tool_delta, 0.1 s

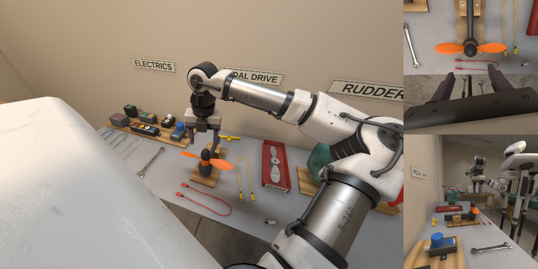R 6 354 383, 1 100 0, 99 -1 -14, 70. Base. Camera 601, 0 64 77, 100 0 0

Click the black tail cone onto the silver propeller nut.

R498499498500500500500 B500500500
